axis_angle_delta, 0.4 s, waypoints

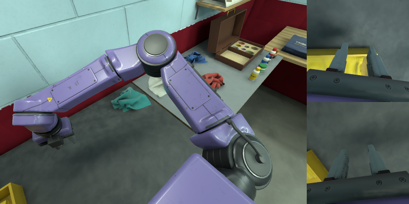R 498 24 156, 16 3 -99, -26 -96 -8, 43. L 589 328 152, 16 -13 -98, -15 -98 10, 42. Base. Head -43 49. Camera 107 -53 645, 48 -45 -75, -68 -73 0

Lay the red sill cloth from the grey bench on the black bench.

right position: -2.0 -14.6 1.4; rotation: -0.26 0.09 0.96 27.2
left position: -4.5 -2.8 0.6; rotation: -0.01 0.08 1.00 21.0
base: 0.0 0.0 0.0
